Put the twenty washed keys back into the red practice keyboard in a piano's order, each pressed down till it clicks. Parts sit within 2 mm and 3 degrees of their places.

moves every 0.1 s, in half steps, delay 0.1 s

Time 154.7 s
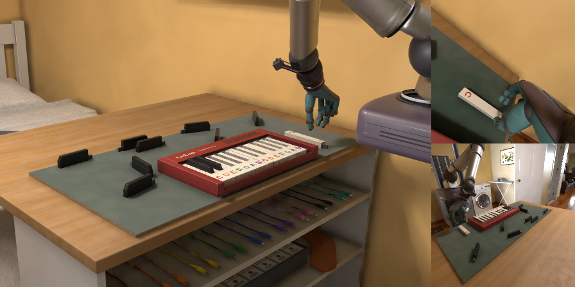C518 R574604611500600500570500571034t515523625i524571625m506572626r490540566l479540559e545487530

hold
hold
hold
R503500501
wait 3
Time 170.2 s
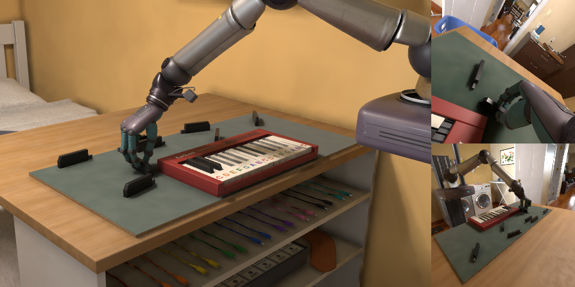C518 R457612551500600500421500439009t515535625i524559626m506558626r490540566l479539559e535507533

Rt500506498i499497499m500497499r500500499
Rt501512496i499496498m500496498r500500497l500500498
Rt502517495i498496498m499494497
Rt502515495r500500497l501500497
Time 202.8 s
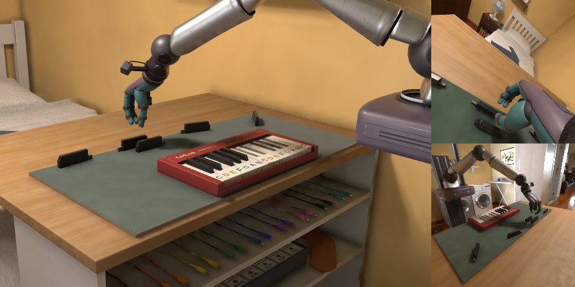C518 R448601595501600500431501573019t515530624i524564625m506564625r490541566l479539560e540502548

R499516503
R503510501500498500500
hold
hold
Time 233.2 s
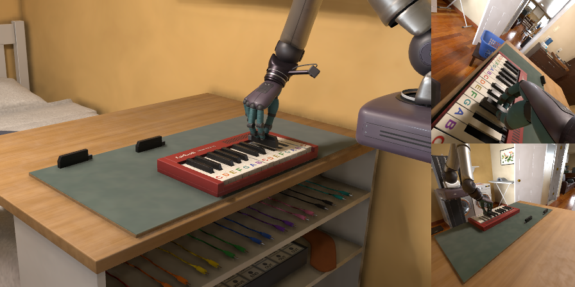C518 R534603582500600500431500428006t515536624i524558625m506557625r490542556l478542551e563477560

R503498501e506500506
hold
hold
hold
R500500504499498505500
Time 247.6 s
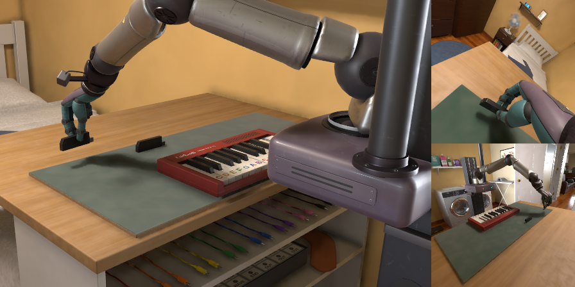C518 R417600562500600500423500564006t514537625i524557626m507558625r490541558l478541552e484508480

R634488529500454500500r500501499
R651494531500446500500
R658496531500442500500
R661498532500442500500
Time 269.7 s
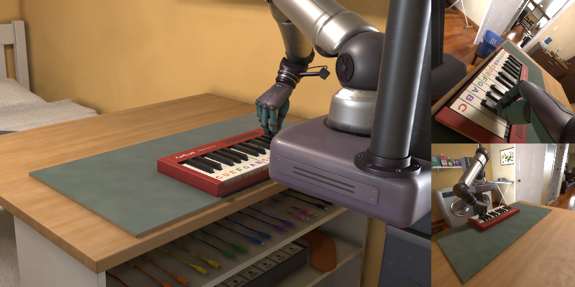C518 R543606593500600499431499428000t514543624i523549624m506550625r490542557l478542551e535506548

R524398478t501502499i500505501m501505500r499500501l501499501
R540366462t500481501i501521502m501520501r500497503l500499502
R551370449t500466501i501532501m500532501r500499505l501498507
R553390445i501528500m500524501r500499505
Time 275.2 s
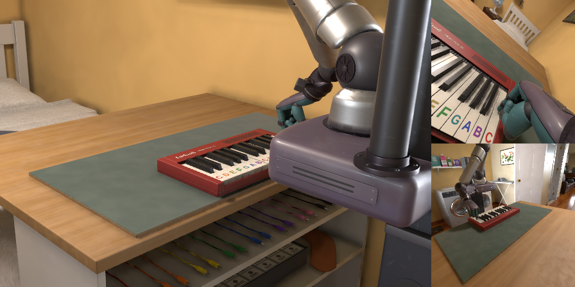C518 R552608595500600500428500570000t521545580i517548625m506544575r490540566l478539560e534490538

R497526502
Ri499503501
hold
R503522493
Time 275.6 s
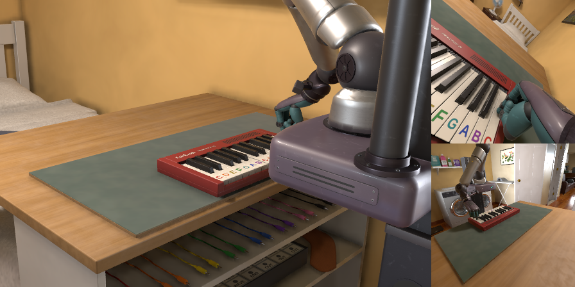C518 R551609596499600501428499570000t521544580i518542622m506544575r490540566l478539560e534491539

hold
Ri498508503
hold
R505516492i498509503
R505504492i498510504
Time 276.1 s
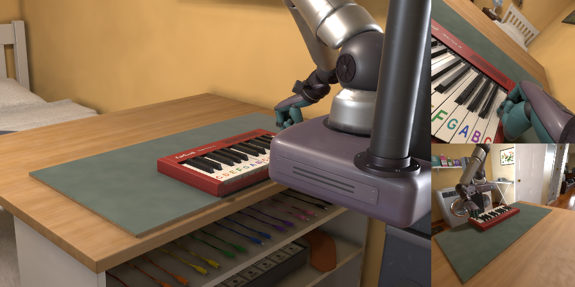C518 R551609596499600501428499570000t521544580i518541622m506544575r490540566l478539560e534491539

R507490491i498511504
R505474492i498511503
R505462492i498511503
R503458493i500501500
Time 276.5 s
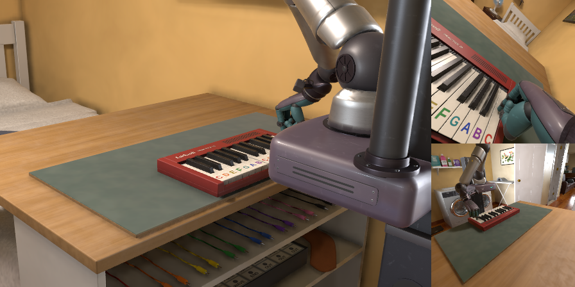C518 R552608595500600500428500570000t521544580i517550625m506544575r490540566l478539560e534490538

R504468495i500498500
R502482496i500497499
Ri500499500
hold
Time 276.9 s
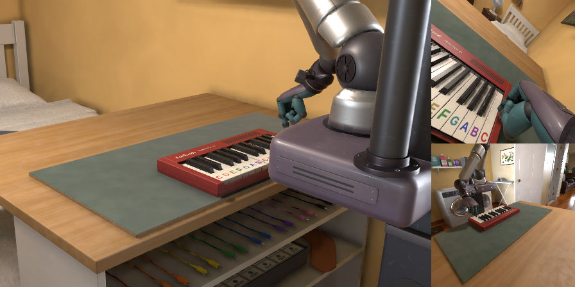C518 R552602595500600500428500570000t521544580i517549625m506544575r490540566l478539560e535486535

hold
R498494497
R492492491
R477492474
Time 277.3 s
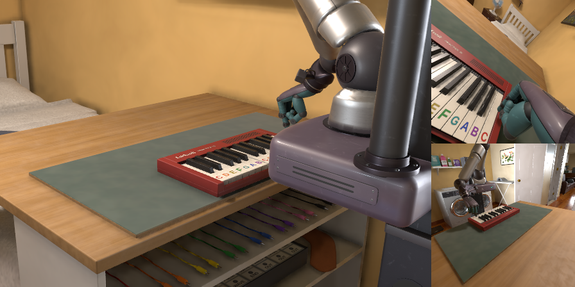C518 R552602595500600500428500569000t521544580i517547624m506544575r490540566l478539560e535485535

R459494455e474480469
R435496430500498500500e463470450
R416498410e458464437
R403498397e456460426
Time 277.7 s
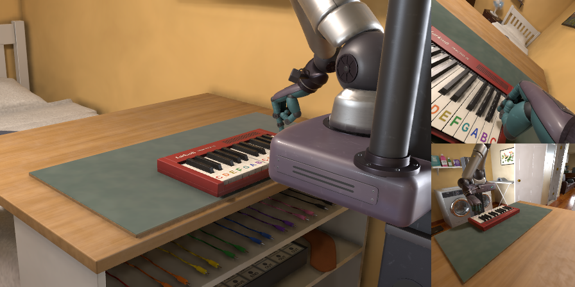C518 R546601588500600500428500569000t521544580i517547624m506544575r490540566l478539560e531482530

R401498393e457460421
R412500403e463468427
R428500419e470476439
R452502443
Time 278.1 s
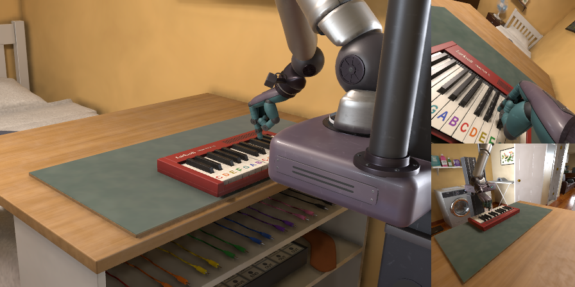C518 R530601572500600500428500569000t521544580i517547624m506544575r490540566l478539560e524475517

R471504466
R488508484
R496508493
hold
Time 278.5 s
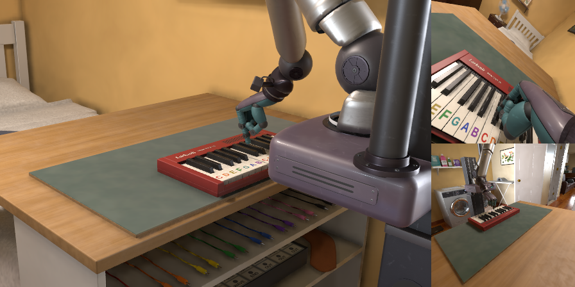C518 R523602564500600500428500569000t521544580i517547624m506544575r490540566l478539560e521474512

hold
R502502499
hold
hold
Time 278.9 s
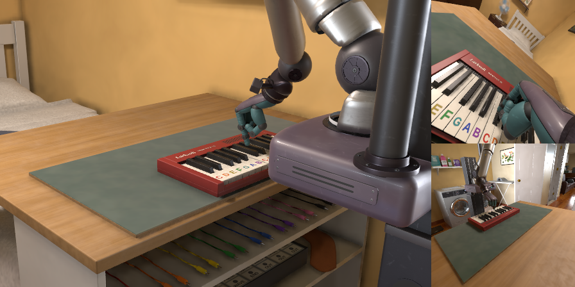C518 R523602564500600500428500569000t521544580i517547624m506544575r490540566l478539560e521474512

hold
R502498499
hold
R502504499
R503514501
R503524501
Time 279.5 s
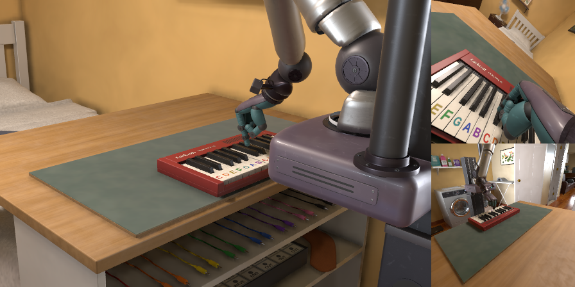C518 R523603564500600500428500569000t521544580i517547624m506544575r490540566l478539560e520475513

R503528501
R500528500
R498526501
R498524501
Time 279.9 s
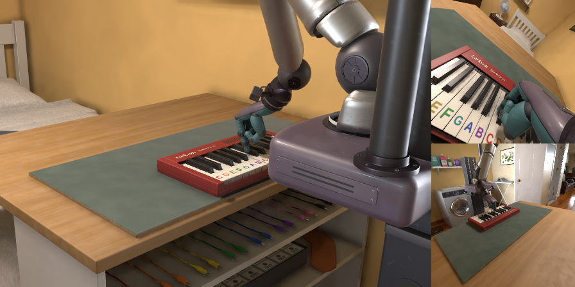C518 R523608564500600500428500569000t521544580i517547624m506544575r490540566l478539560e518478516

R498524504
R501522502500502500500
R503522501i500503501
Ri499507502
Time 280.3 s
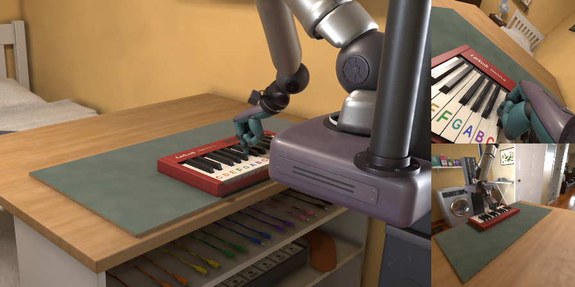C518 R522609565499600501428499569000t521544580i518542623m506544575r490540566l478539560e517481517

hold
Ri498509503
Ri498510504
Ri498511504
hold
R508520498i498513504
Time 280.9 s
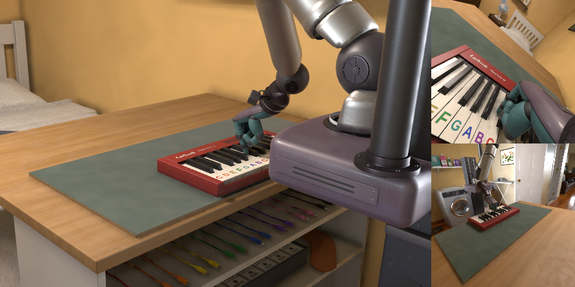C518 R522609565499600501428499569000t521544580i518541622m506544575r490540566l478539560e517481518

R509522499
R510522501i498512504
R511522503
Ri497512504
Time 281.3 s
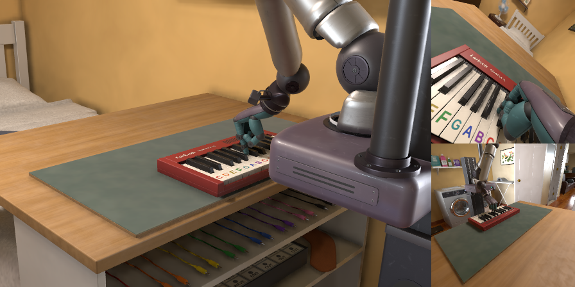C518 R522609565499600500428499569000t521543580i518542622m506544575r490540566l478539560e517481518

Ri497515505
hold
Ri497517505
Ri496518505
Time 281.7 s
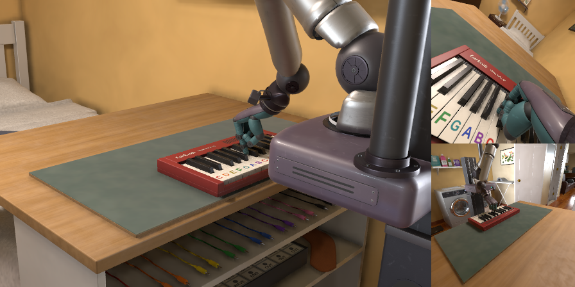C518 R522609565498600500428499569000t521544580i518541622m506544575r490540566l478539560e517481518

R511516498i496519505
R509506495
R508494493
R506478494i496518504
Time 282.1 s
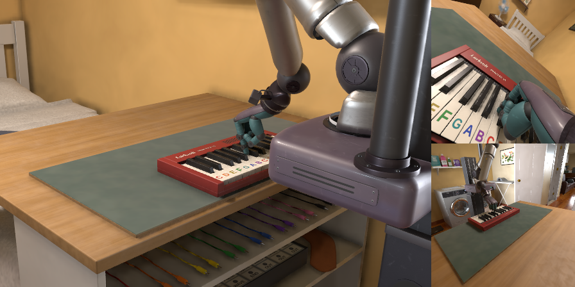C518 R522609565499600500428499569000t521544580i518544623m506544575r490540566l478539560e518481518

R504468495i496518504
R504462495500498500500i499502501e514468473
R502468496500498500500i501492498
Ri501491498
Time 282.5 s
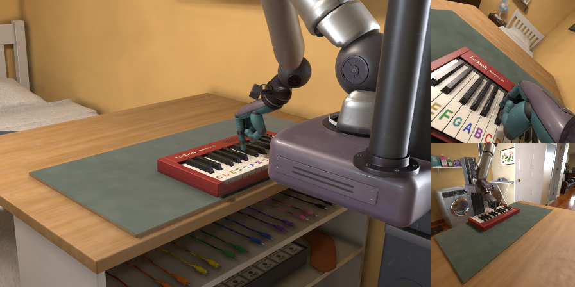C518 R523605564500600500428500569000t521544580i515561628m506544575r490540566l478539560e520476515

R502492499i501495499
Ri501495499
hold
hold
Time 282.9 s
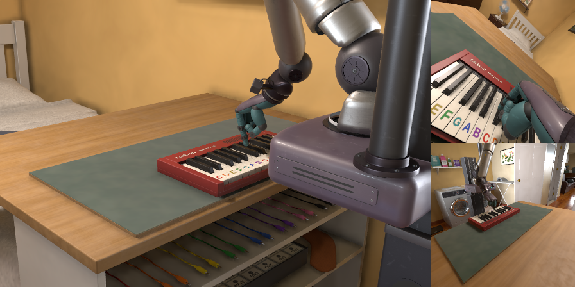C518 R523603564500600500428500569000t521544580i517551626m506544575r490540566l478539560e520475513

hold
hold
R503500501
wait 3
R502490499
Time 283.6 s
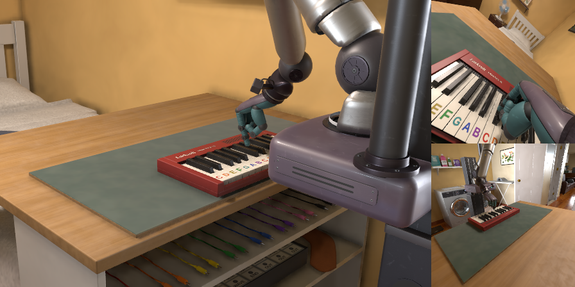C518 R523603564500600500428500569000t521544580i517548625m506544575r490540566l478539560e521475513

R503476498
R518438491
R537402485
R560370476
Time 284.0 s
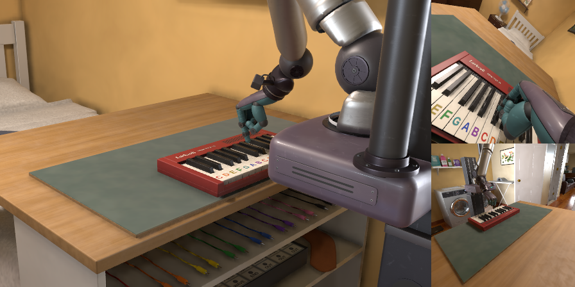C518 R524599564500600500428500569000t521544580i517548625m506544575r490540566l478539560e523471510

R577362468
R570386472
R553420480
R529458490
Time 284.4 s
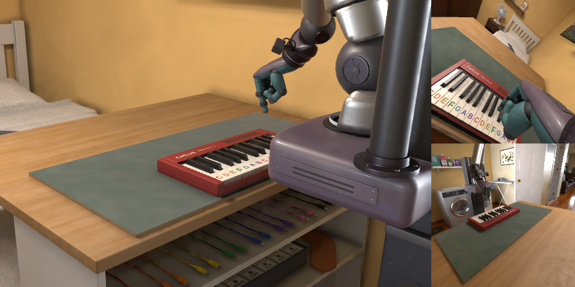C518 R534577560499600500428499569000t521544580i517548625m506544575r490540566l478539560e543455493

hold
hold
R502498499
hold
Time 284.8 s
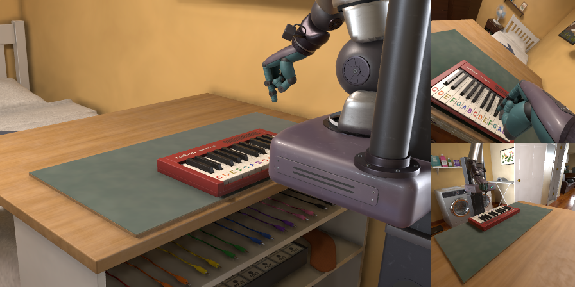C518 R538572558500600500428500569000t521544580i517548625m506544575r490540566l478539560e548453488

hold
hold
Rt500500502i499503501
Rt499499516i499517504m499501510r500499505l500500501
Rt497482537i500533504m498510531r499502526l501497514
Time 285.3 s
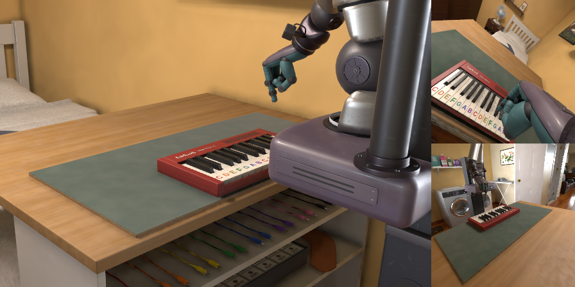C518 R538572558500600500428500569000t521544581i517550625m506544575r490540566l478539560e549453487

Rt494454541i501544501m498539547r498528551l499510538
Rt495449526i504538497m498559538r498556549l494543546
Ri504525496m500552518r499559528l493563528
Rt499482498i503513497l496554504
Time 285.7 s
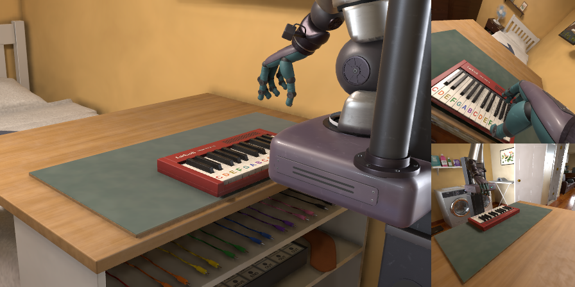C518 R538572558500600500428500569077t516500625i519594627m504589625r488577622l475562607e548453487

Ri502510497r500518499l500523496
Rt500496500r500509499l501508497
Rt500498500l500504498
Rt500499500l499504498
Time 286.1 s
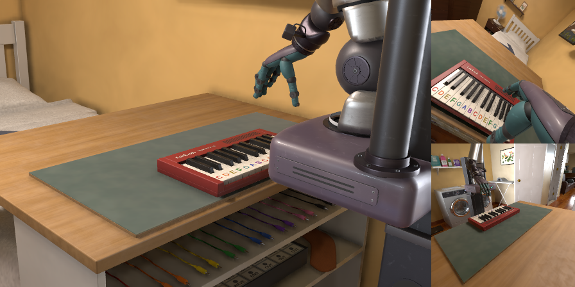C518 R538572558500600500428500569096t515488623i521603625m504606625r488606622l473601604e548453487

Ri500503499
Rl500502499
hold
hold
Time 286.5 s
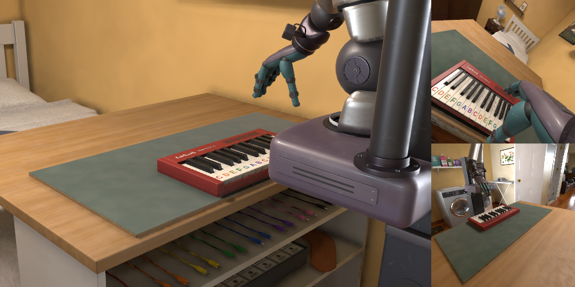C518 R538572558500600500428500569096t515488623i521605624m504606625r488607622l472604602e548453487

hold
hold
hold
hold
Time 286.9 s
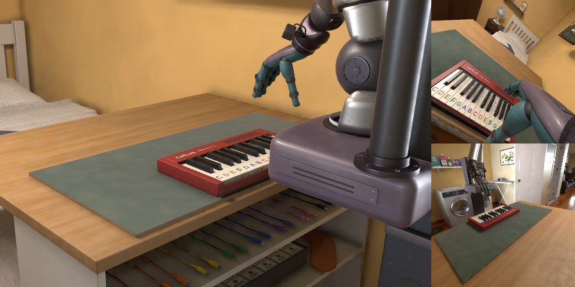C518 R538572558500600500428500569096t515488623i521606624m504606625r488607622l472605602e548453487

hold
hold
hold
hold
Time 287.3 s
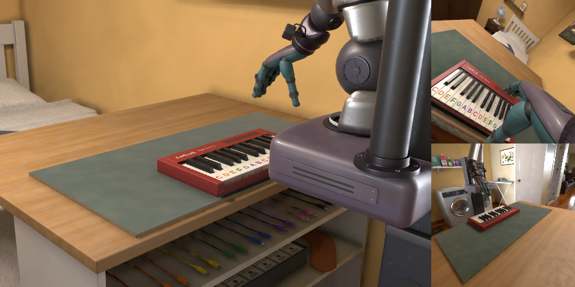C518 R538572558500600500428500569096t515488623i521606624m504606625r488607622l472605602e548453487

done
